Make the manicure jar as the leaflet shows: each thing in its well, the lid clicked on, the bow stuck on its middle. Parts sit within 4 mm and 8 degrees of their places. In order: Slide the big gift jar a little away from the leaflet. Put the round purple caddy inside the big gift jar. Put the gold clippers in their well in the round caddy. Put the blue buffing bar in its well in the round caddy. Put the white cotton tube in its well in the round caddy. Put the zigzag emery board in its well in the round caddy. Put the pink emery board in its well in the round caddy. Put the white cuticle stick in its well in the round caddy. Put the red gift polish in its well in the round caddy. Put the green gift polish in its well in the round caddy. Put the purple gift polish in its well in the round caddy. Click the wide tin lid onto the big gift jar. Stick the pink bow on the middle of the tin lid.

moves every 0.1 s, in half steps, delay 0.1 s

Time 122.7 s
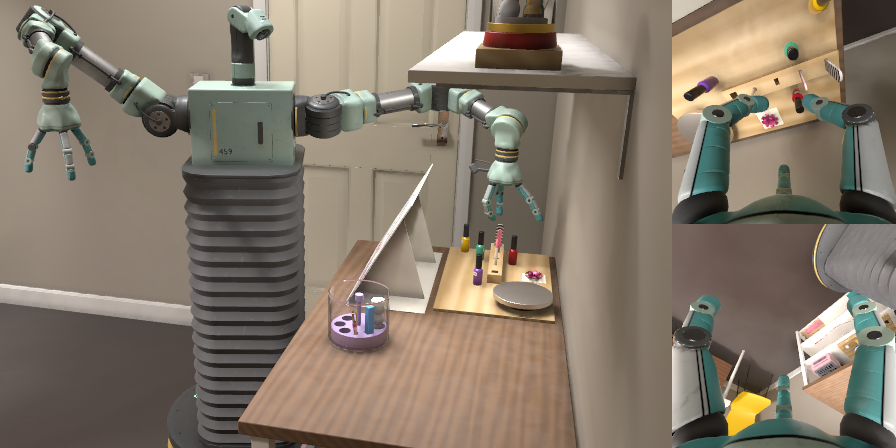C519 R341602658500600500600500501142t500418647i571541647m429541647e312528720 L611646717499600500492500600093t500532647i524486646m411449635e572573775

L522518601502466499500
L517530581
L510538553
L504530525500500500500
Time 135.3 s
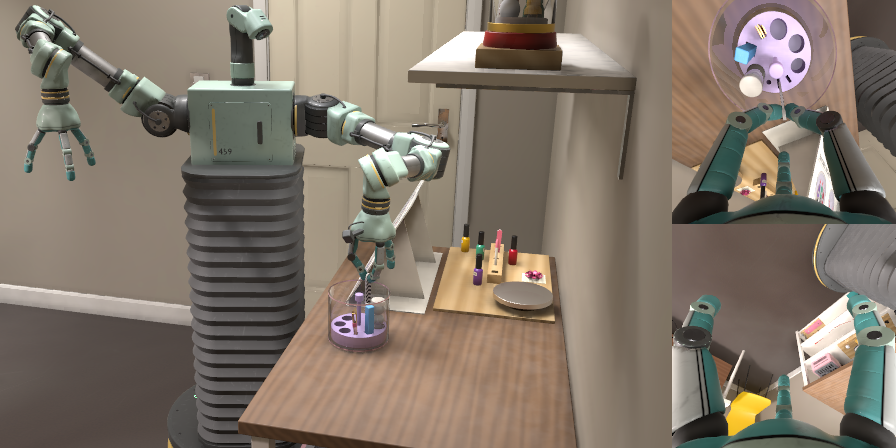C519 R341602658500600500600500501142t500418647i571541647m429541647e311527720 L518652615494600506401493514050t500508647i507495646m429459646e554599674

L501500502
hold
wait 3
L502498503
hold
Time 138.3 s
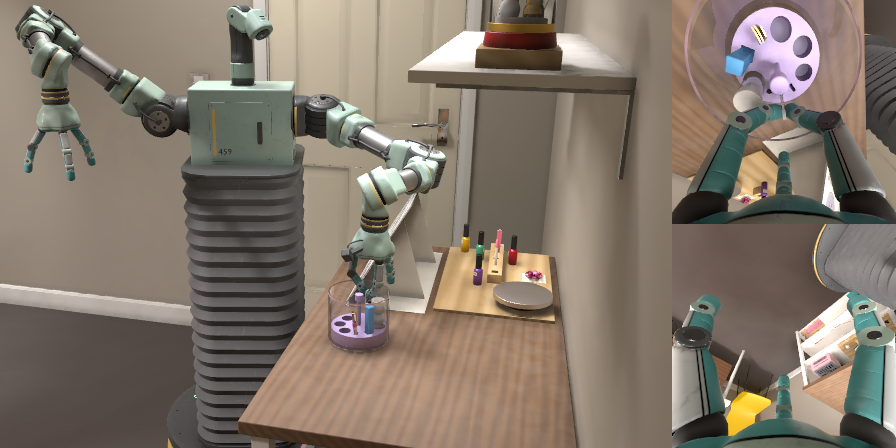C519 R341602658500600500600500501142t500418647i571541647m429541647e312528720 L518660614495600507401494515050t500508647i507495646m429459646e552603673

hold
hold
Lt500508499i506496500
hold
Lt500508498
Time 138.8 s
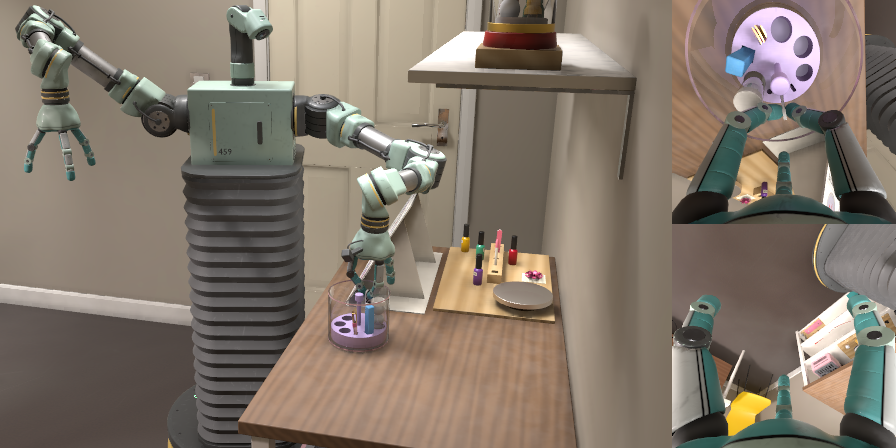C519 R341602658500600500600500501142t500418647i571541647m429541647e312528720 L518660614495600507401494515056t500514646i509493646m429459646e552603673

Lt500507500i507496500
Lt500503501i506497501
Lt500500502
Li503500503
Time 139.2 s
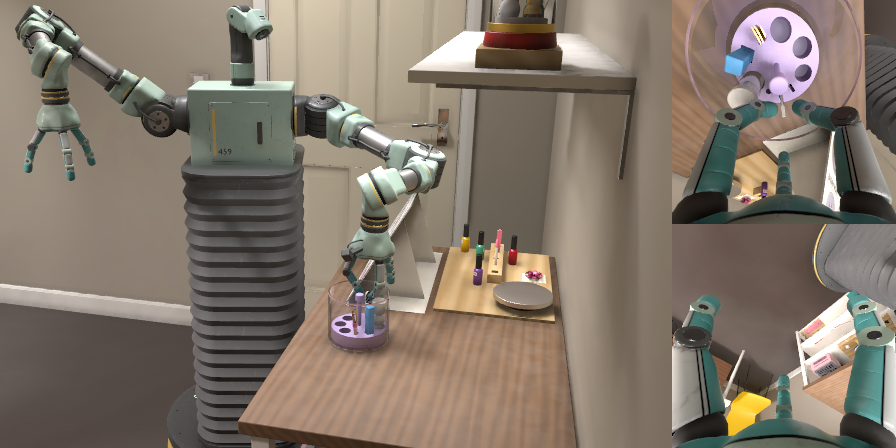C519 R341602658500600500600500501142t500418647i571541647m429541647e312528720 L518659614495600507401494515063t500519647i514490646m429459646e552603673

Li498503501
Lt500499500i494504501
Li493504500
Li496501499
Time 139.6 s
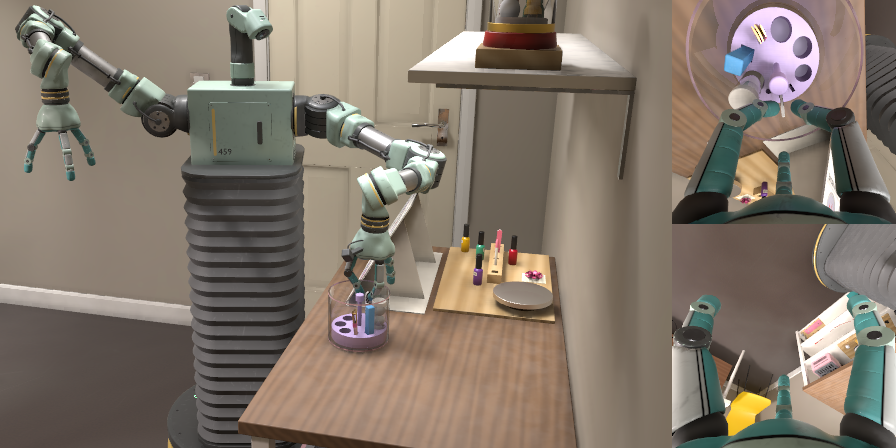C519 R341602657500600500600500501142t500418647i571541647m429541647e312528720 L518660614495600507401494515059t500518647i510494647m429459646e552603673

Li500499499
Li502499499
Li503499500
L500486503
L500466503
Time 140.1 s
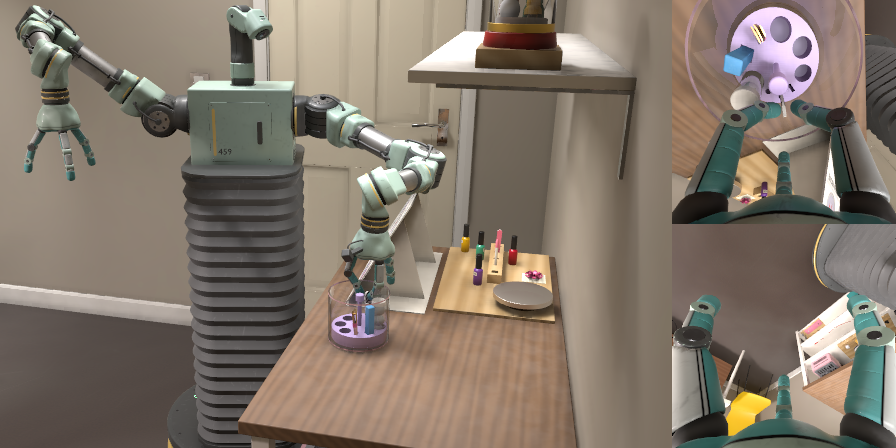C519 R341602658500600500600500501142t500418647i571541647m429541647e312528720 L518659614495600507401494515059t500517647i511493646m429459646e552603673

L511442501
L534422502
L566426500
L601448500
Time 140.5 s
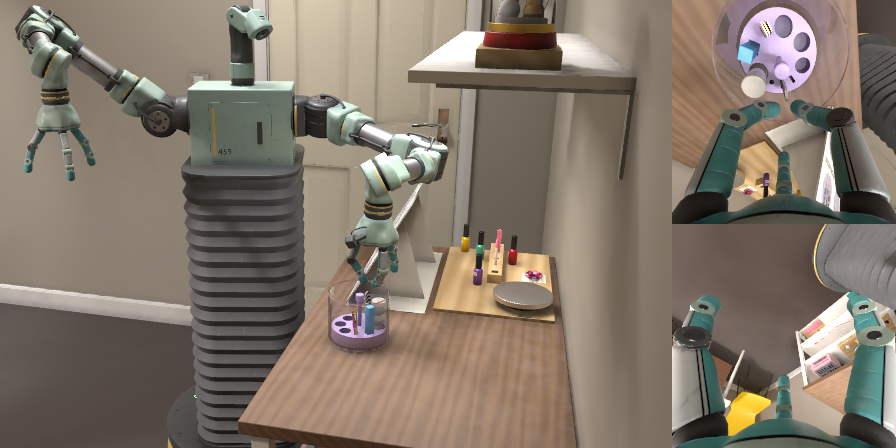C519 R341602657500600500600500501142t500418647i571541647m429541647e312528720 L523649613495600507401494515060t500517647i511493646m429459646e554596674

L628474500
L643490499
L645496502
L643498509
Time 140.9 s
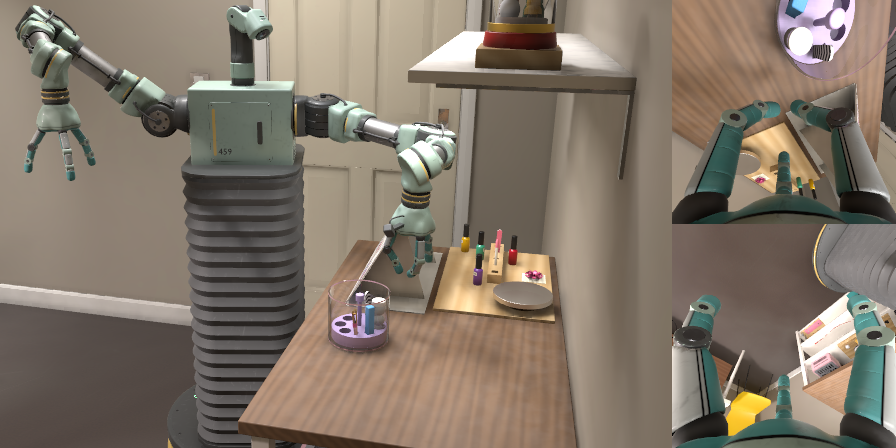C519 R341602658500600500600500501142t500418647i571541647m429541647e311528720 L545646613495600507401493515060t500517647i511493646m429459646e559591679

L638498522e519492521
L633496542e527494535
L626496565499496498500e539498551
L614498586500488497500
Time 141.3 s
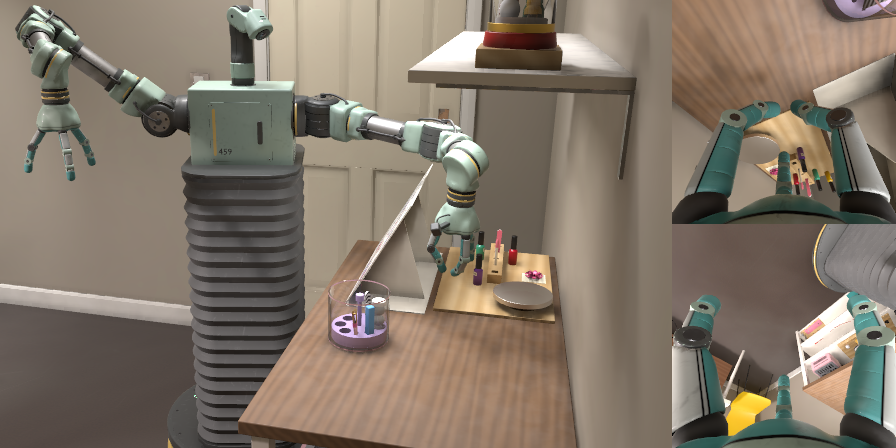C519 R341602657500600500600500501142t500418647i571541647m429541647e311528720 L568646618495600507401494514060t500517647i511493646m429459646e564590685

L601498602500472497500
L586498615501452494500
L573496621501434494500
L562496624501422494500
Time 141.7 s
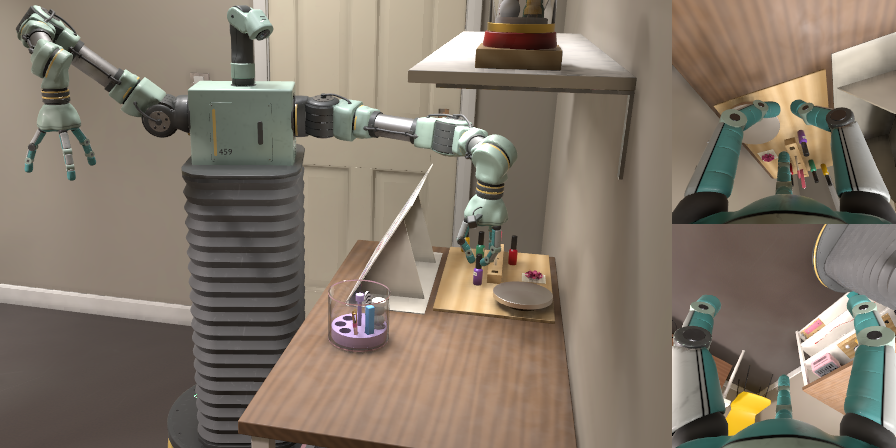C519 R341602658500600500600500501142t500418647i571541647m429541647e312528720 L584646636495600506400496491060t500517647i511493646m429459646e574590702

L553496621501418494500
L544496620502416493500
L536496616501416494500
L532496614501414494500
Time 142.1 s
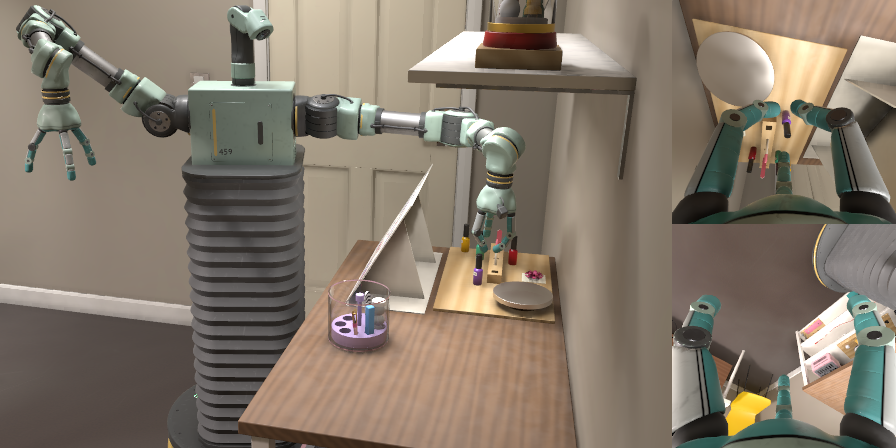C519 R341602658500600500600500501142t500418647i571541647m429541647e312528720 L593646656497600505416500446060t500517647i511493646m429459646e580587723

L529496614501414494500
L527496613501414494500
L525498615499416496500
L525498617498416497500
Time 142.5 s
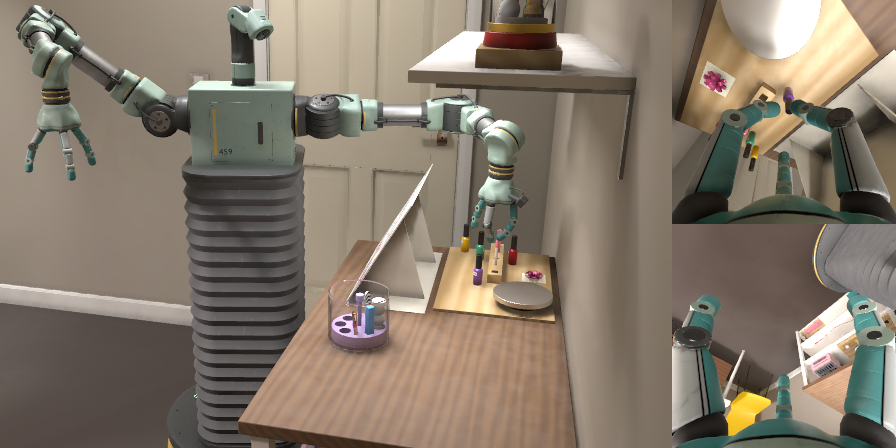C519 R341602658500600500600500501142t500418647i571541647m429541647e312528720 L598646675498600503453502412060t500517647i511493646m429459646e581581741

L527498623498416497500
L528496628498414497500e480474609
L530496634498418497500e474482608
L532496637498422497500e467486611
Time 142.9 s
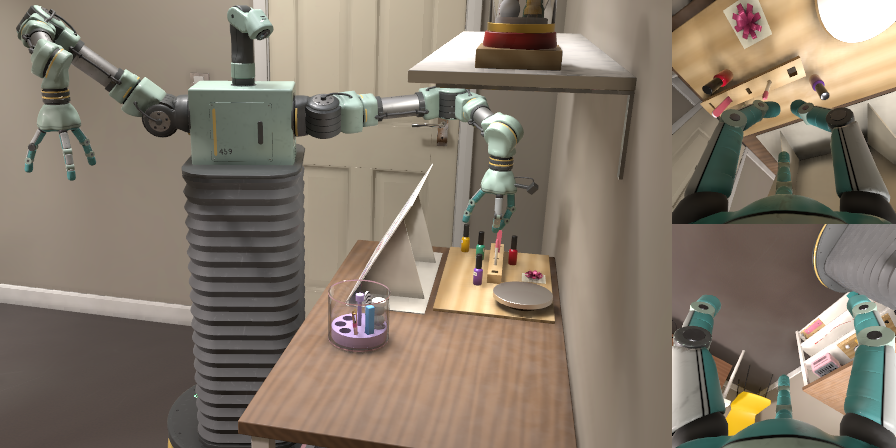C519 R341602658500600500600500501142t500418647i571541647m429541647e312527720 L603646696499600501500501400060t500517647i511493646m429459646e578576761

L531502635499438498500e466492600
L529510629499462498500e466494587
L523524606500482500500e473502564
L515538572
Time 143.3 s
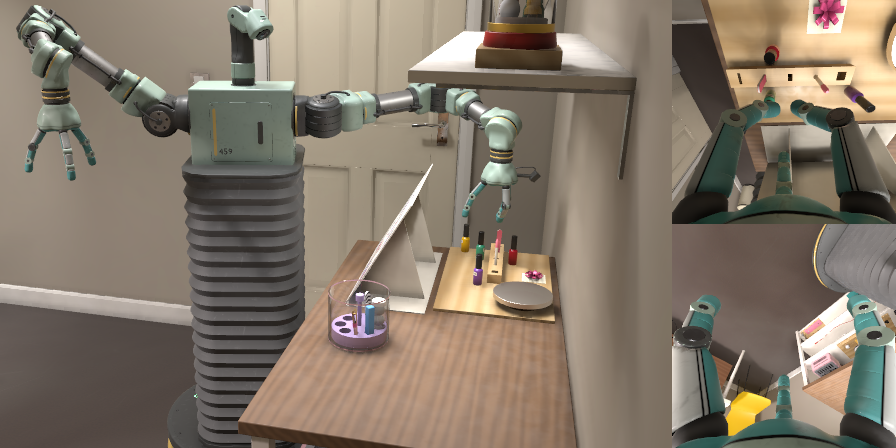C519 R341602658500600500600500501142t500418647i571541647m429541647e312528720 L608648718500600500528500404060t500517647i512493646m429459646e572574776

L506536538
L502524516
hold
hold
